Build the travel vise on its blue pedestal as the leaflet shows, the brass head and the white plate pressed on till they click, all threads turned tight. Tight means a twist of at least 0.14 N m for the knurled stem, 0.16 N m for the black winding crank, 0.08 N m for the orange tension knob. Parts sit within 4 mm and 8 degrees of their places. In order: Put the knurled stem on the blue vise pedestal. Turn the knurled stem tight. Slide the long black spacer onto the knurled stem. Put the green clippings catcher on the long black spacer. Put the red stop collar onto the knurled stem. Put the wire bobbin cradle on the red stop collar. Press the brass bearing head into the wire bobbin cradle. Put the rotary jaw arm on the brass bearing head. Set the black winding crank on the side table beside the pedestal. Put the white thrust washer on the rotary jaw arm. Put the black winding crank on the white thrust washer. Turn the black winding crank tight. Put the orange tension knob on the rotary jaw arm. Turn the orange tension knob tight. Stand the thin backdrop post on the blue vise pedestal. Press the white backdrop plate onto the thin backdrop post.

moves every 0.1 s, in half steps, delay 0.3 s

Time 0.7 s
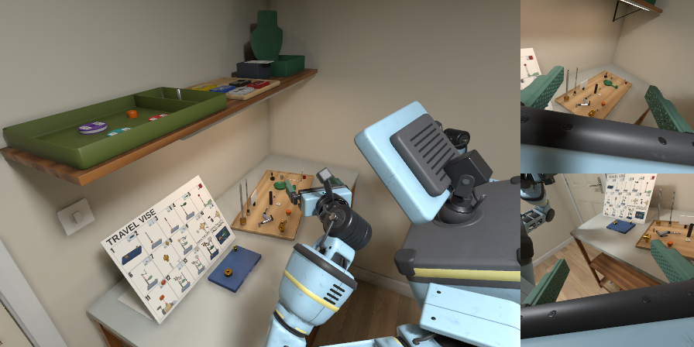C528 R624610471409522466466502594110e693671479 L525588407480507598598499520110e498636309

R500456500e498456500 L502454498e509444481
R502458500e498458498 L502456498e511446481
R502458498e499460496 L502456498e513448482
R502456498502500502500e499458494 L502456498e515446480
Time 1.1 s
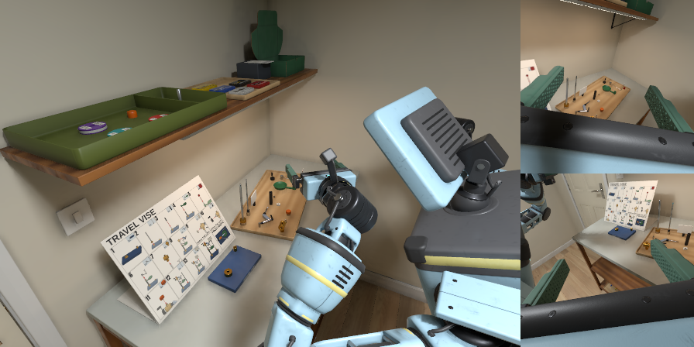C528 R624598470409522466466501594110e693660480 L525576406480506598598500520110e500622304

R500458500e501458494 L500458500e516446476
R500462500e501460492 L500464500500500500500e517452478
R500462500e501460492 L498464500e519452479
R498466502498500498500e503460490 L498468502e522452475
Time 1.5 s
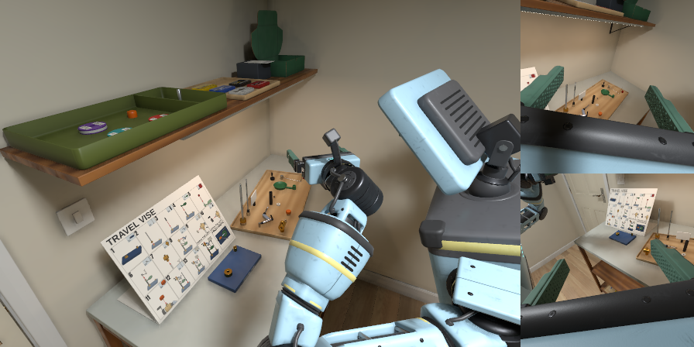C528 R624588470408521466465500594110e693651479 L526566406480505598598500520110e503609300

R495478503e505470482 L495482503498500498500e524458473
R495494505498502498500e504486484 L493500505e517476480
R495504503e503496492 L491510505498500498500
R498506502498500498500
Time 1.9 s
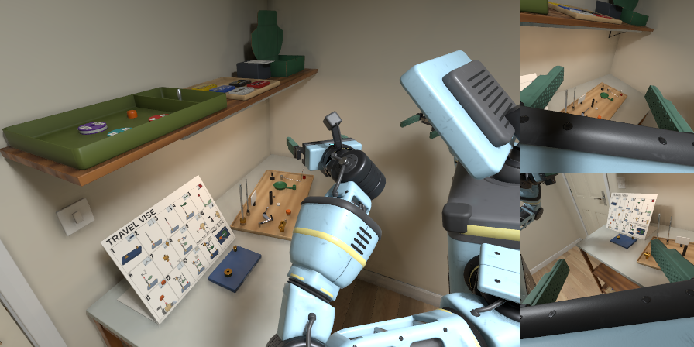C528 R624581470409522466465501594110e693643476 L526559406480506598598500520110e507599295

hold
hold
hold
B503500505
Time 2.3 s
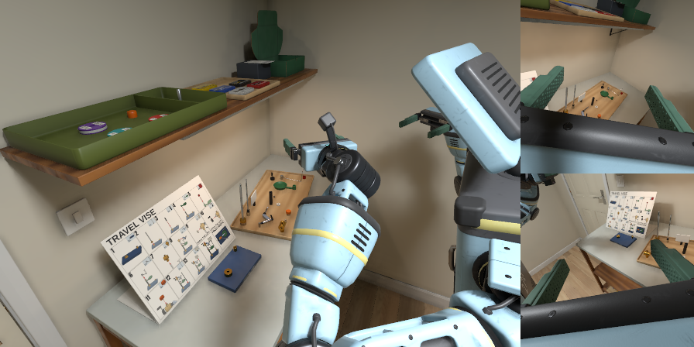C528 R623582471409523466466503594110e694643475 L524561407480507598598499520110e508599294

B510501517
B519502532
B527503546
R492500503 B533504557
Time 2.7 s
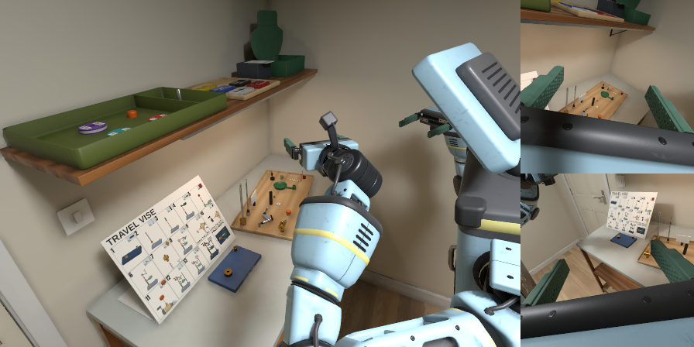C528 R620582471409522464464502593110e690643477 L523561405478506597598499522110e508599292

B538505564
B540505569
B541506571
B539506568
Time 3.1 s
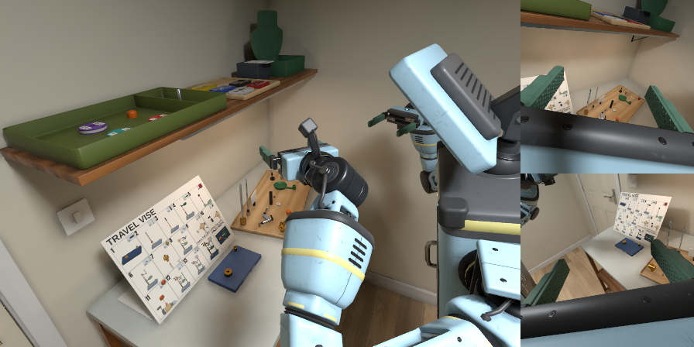C528 R589582475417523449449503586110e657642492 L503561393462507592593499538110e508599279

B536505562
B531503553
B524502541
B516502528
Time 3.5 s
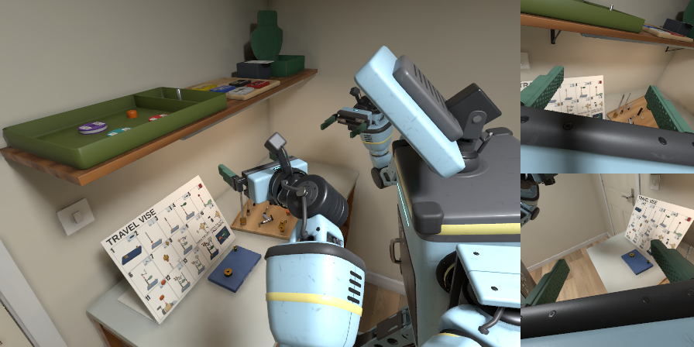C528 R549582471429523433432503573110e613642502 L482561373444507583583499556110e512599263

B507501513
hold
hold
hold
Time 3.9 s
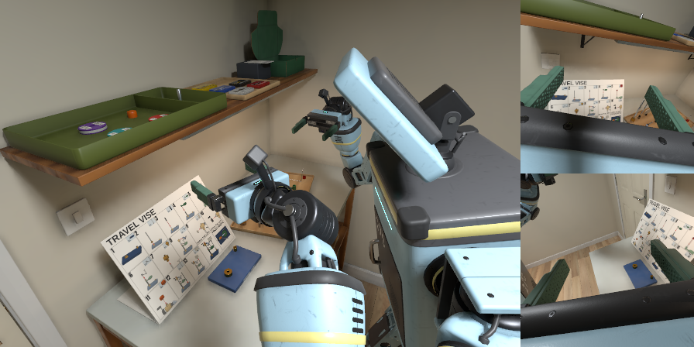C528 R532582467436523427425503567110e593642504 L475561363437507577577499563110e514599256

hold
hold
hold
hold
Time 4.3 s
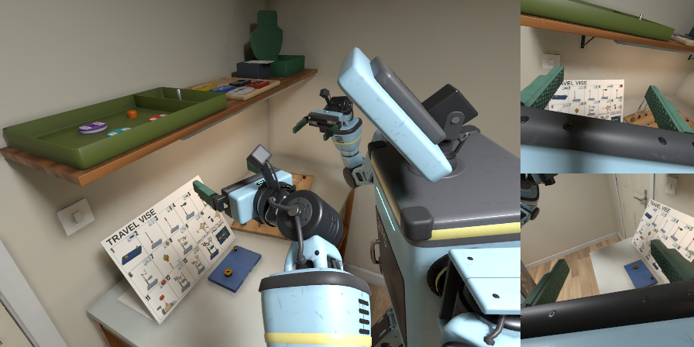C528 R533582467435523427426503567110e594642504 L476561364437507577577499563110e514599256

hold
hold
R468506495501504494460
R437512489500508488460
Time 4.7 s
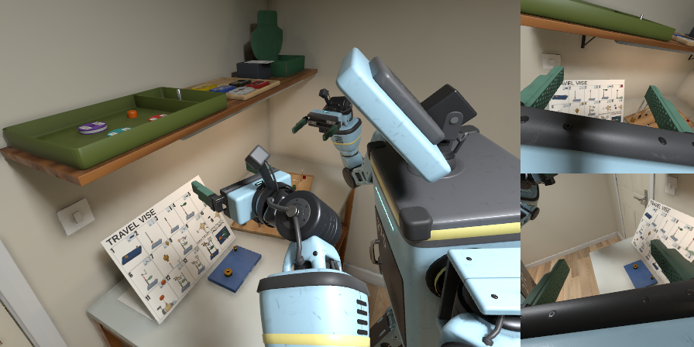C528 R533582467435523427426503567110e594642504 L476561364437507577577499563110e514599256

R409518485501512482460
R391520482501516478460
R399522484501514480460
R417522486501510482467
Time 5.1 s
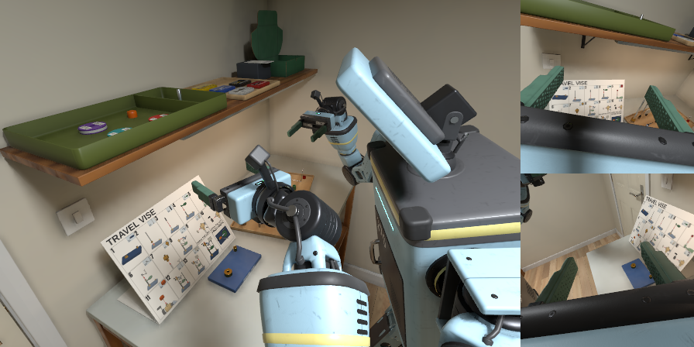C528 R521584465434529431430509571071e593637507 L476561364437507577577499563110e514599256

R427522487502510484500e496418528
R433532490505508482500e479438517
R439546491509504479500e442486498
R441554488511500477500e417518484
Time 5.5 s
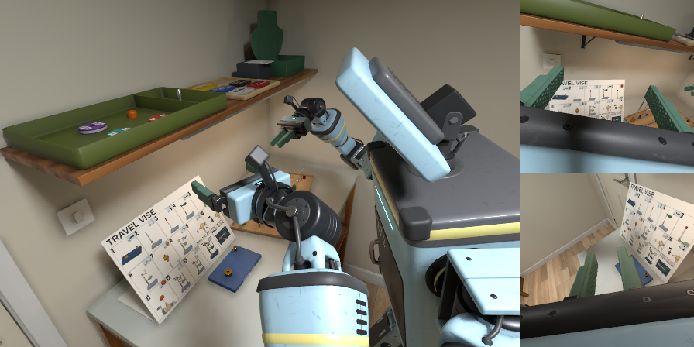C528 R501589461434539436438518576024e592619514 L476561364437507577577499563110e514599256

R450576483516494474500e422518479
R464606481523486467500e432516478
R484622484529480464500
R499632490533474464500
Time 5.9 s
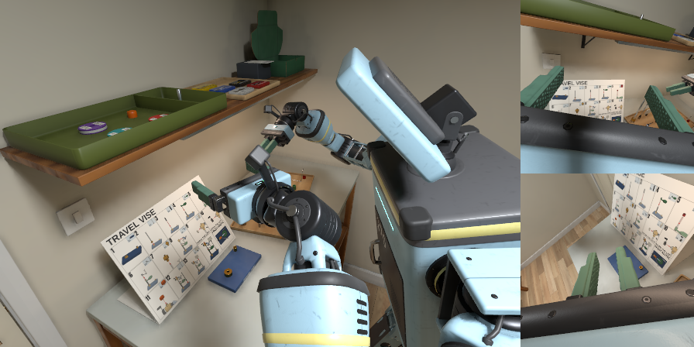C528 R489603458443556440440522577024e577620512 L475561364437507577577499563110e514599256

R501614508537470467500
R492600529543470468500
R475566559548472473500
R461530587550474479500e436446481
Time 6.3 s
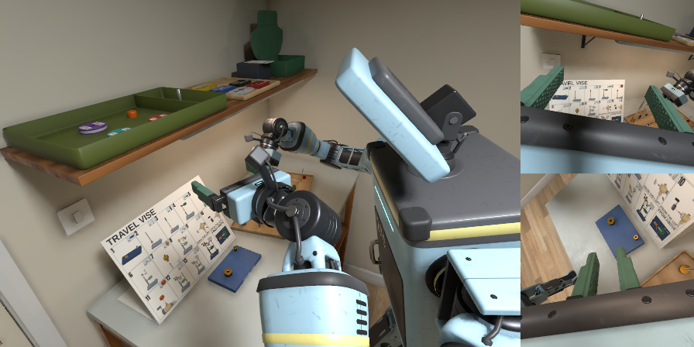C528 R487630457472582449432521570024e566622507 L476561364437507577577499563110e514599256

R451500602548476487500e445418490
R448480606546480492500e453412489
R457476591537486495500e464428487
R466476568527490498500e475446488
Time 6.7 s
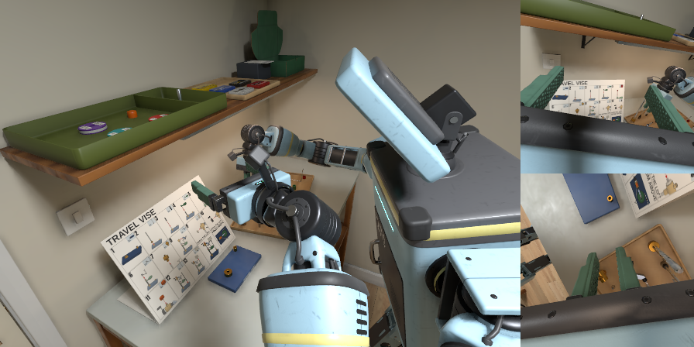C528 R479638473496598478421510560024e552612503 L476561364437507577577499563110e514599256

R480488542516494498500e485470492
R491496517508498501500
hold
hold
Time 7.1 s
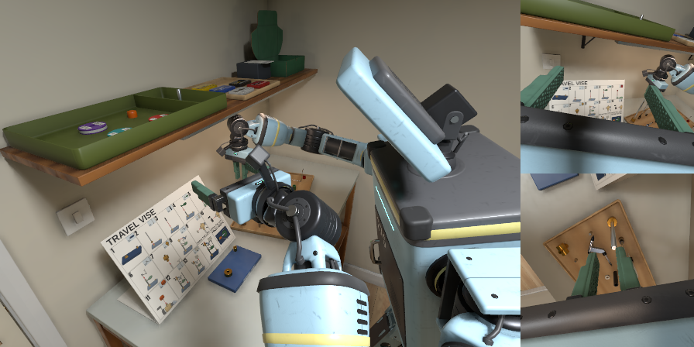C528 R472634489501600499416501555024e545600500 L476561364437507577577499563110e514599256

R498530498
R497558495498502500500
R498562498498502498500
R498552500
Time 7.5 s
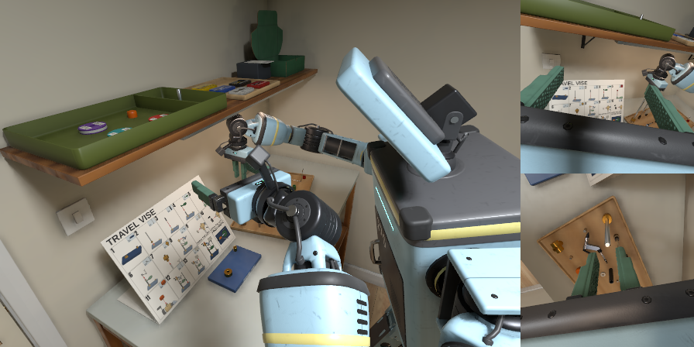C528 R472636489500600500416500554024e546601500 L476561364437507577577499563110e514599256

R498546498
R500540498
R500524500
hold
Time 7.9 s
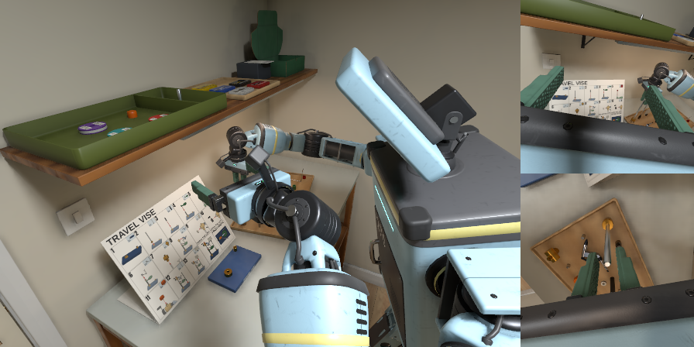C528 R472649488501600499417501555024e546606500 L476561364437507577577499563110e514599256

hold
R500500500500500500476
hold
hold
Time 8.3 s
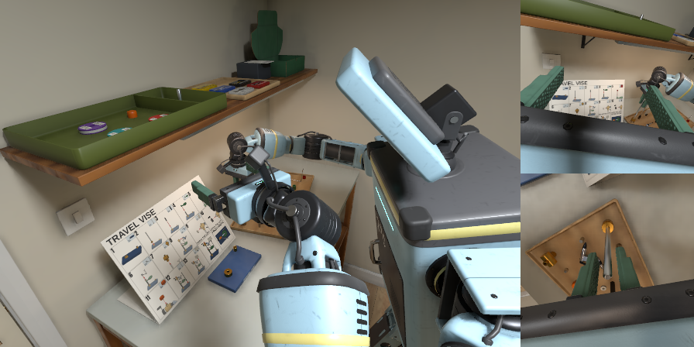C528 R472652488501600500417501555024e547608500 L476561364437507577577499563110e514599256

hold
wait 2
R500476500
R500452500
R500442498
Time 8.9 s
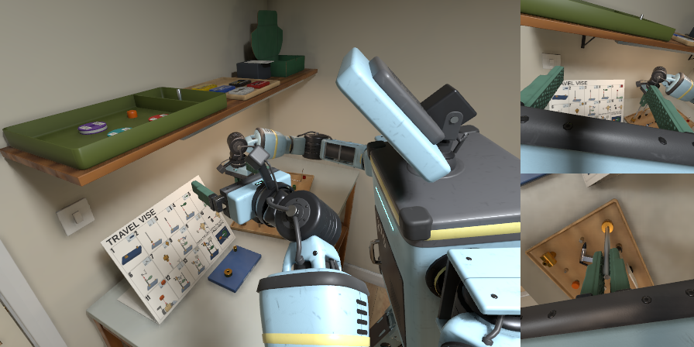C528 R472652489501600500417501555009e547608500 L476561364437507577577499563110e514599256

R500452498
R500472500
hold
hold
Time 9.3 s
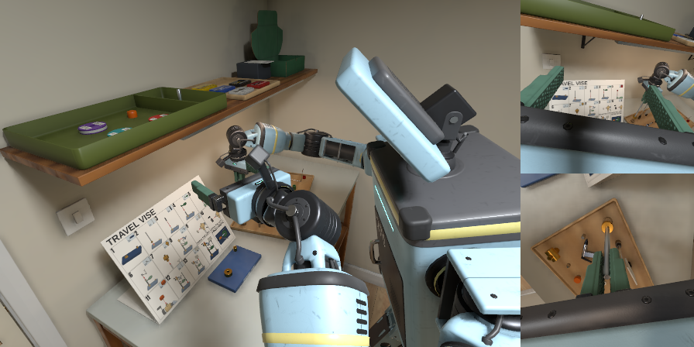C528 R472643488501600500417501555009e546603500 L476561364437507577577499563110e514599256

R500498500
R501498494500498500500
R496498471500486500500
R492500444500470500500
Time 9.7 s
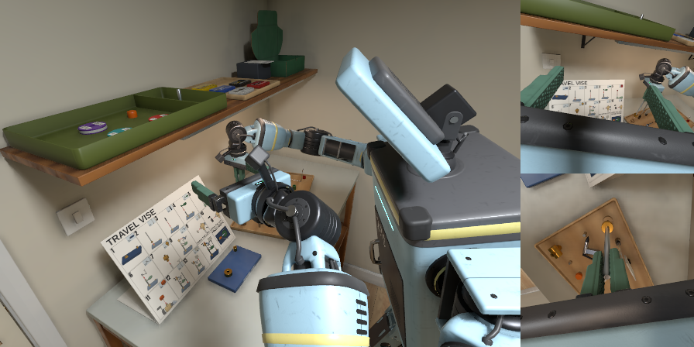C528 R472641489501600499417501555009e546603500 L476561364437507577577499563110e514599256

R490500418500454500500
R486500399500444500500
R485500391500442502500
R486500389500440502500
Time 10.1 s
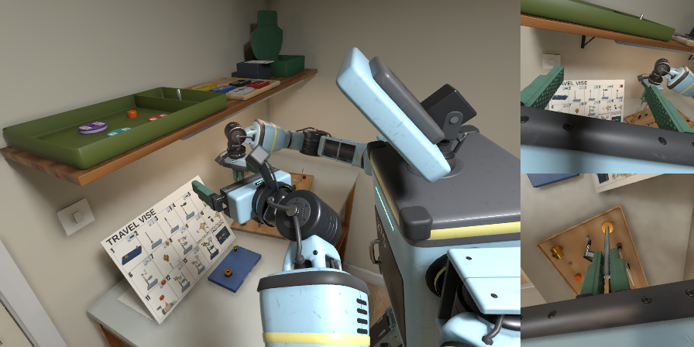C528 R470641480501600500409501541009e542604497 L476561364437507577577499563110e514599256

R487500391500440500500e460482458
R485500393500440500500e458478454
R485498393500440500500e457488445
R487500391498440500500
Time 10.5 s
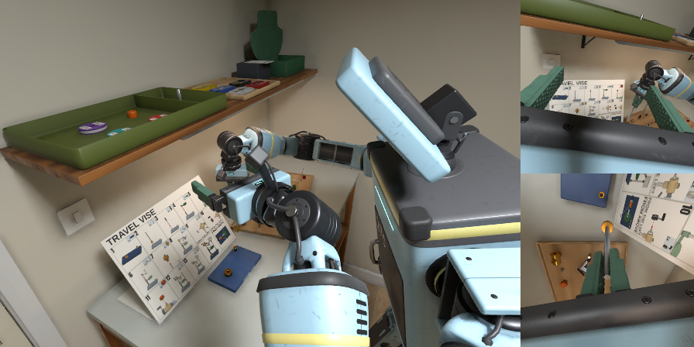C528 R467641456500600500400500496009e533603488 L476561364437507577577499563110e514599256

R487498395498442502500
R488500403500446502500
R489500424500458500500
R492498446500472500500
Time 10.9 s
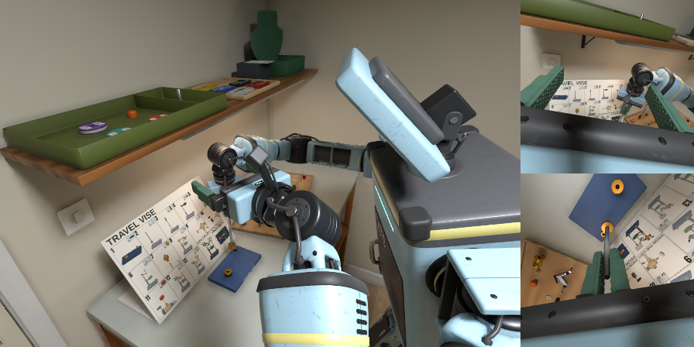C528 R464641432500600499412500452009e524601475 L476561364437507577577499563110e514599256

R496498473500486502500
hold
R502500500
hold
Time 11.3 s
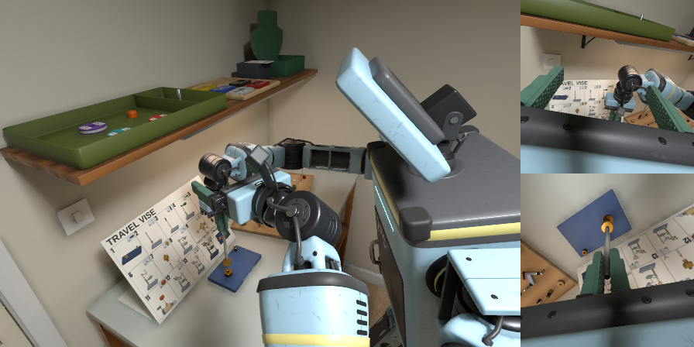C528 R462641417500600500429500429009e520600466 L476561364437507577577499563110e514599256

R500502500500500498500
R502512500
R504522499502500498500
R504520501
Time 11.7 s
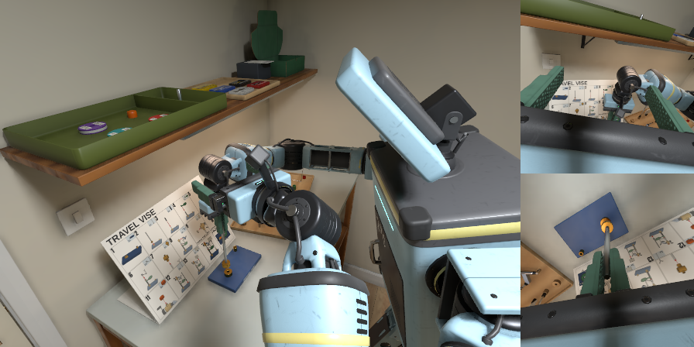C528 R462641417500600499429499429009e520600466 L476561364437507577577499563110e514599256

R502510500
R500508500
R500510500
R500512500
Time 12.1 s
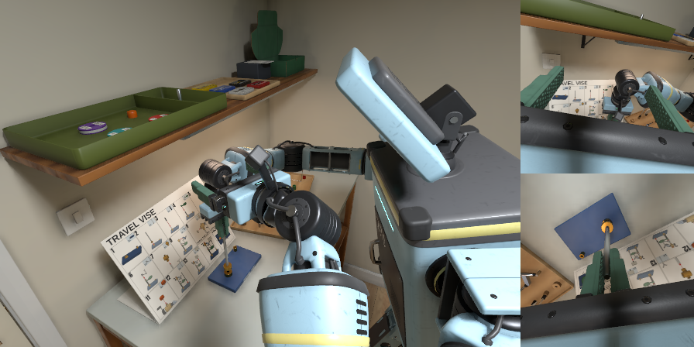C528 R462645417501600501429501429009e520602466 L476561364437507577577499563110e514599256

R500510500
R500512500
hold
hold
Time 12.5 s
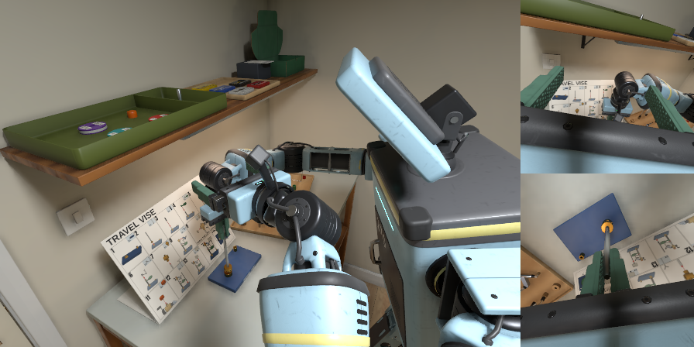C528 R462646417501600500429501429009e520603466 L476561364437507577577499563110e514599256

R500500500
R500486500
R498472502
R496464501498498502500
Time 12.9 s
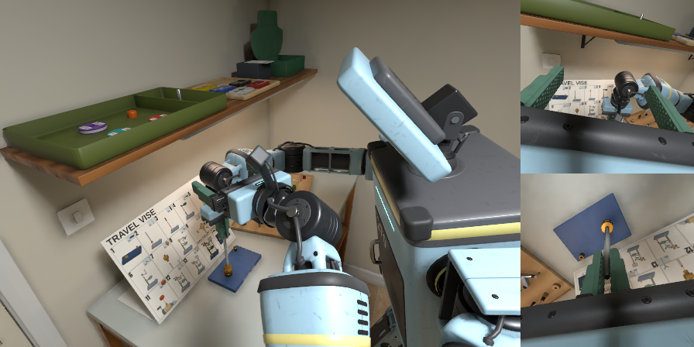C528 R463646417501600501429501429009e520603466 L476561364437507577577499563110e514599256

R498478500
hold
hold
hold
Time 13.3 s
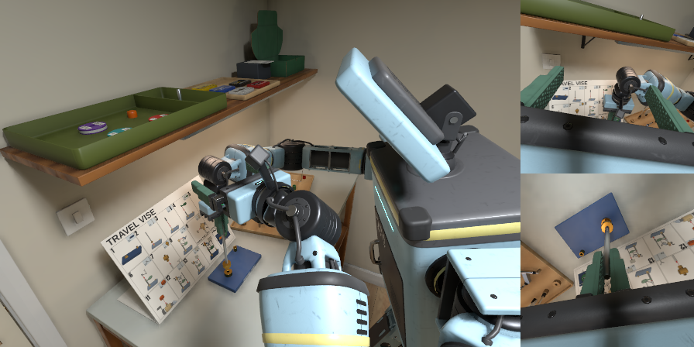C528 R462641417500600500430500429009e520600466 L476561364437507577577499563110e514599256

R502512498502500500500
R504524499
R502520500
hold
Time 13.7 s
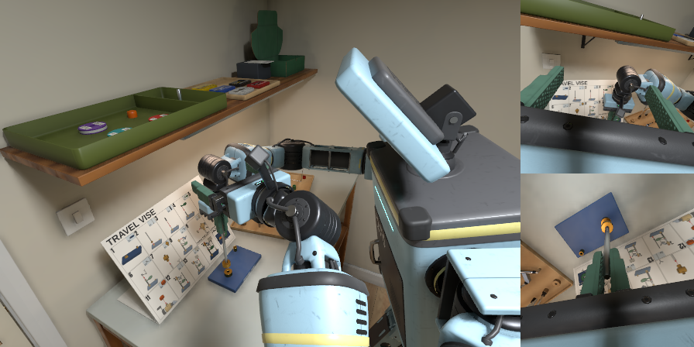C528 R462642417500600500430500429009e520600466 L476561364437507577577499563110e514599256

hold
hold
R502502498
R502504498
R502508498
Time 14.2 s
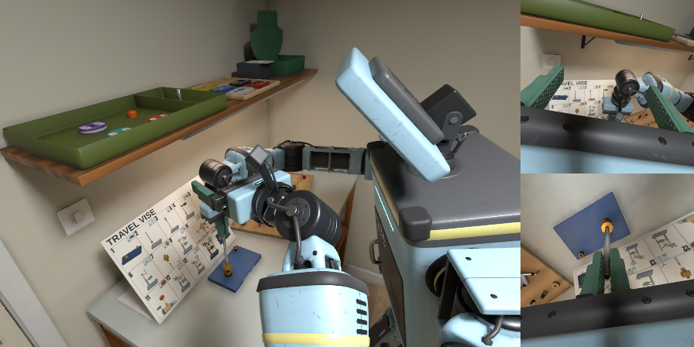C528 R462644417500600500430500429009e520602467 L476561364437507577577499563110e514599256

R500510500
R500512500
R500510500
hold
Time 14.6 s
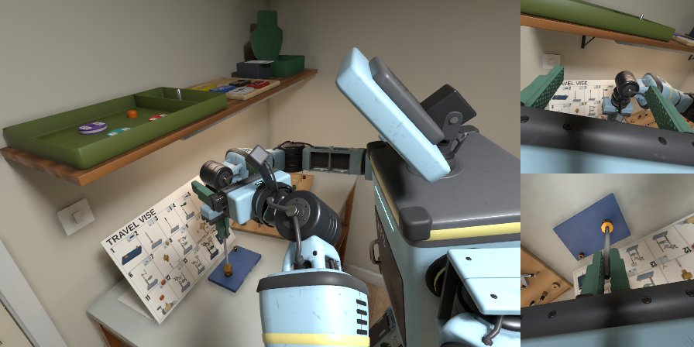C528 R463646417500600501430501428009e520603467 L476561364437507577577499563110e514599256

hold
R503500496
hold
hold
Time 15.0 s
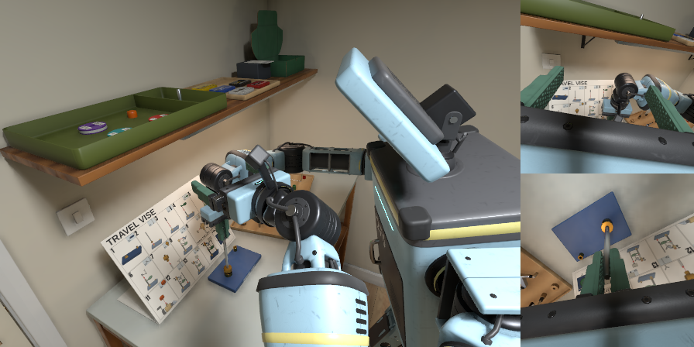C528 R462648417500600501430501429009e520603467 L475561364437507577577499563110e514599256

R505502495
R505504495
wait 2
R503504496500522500500
R502504498500550500500
R502504498500580500500
R502504498500602500500
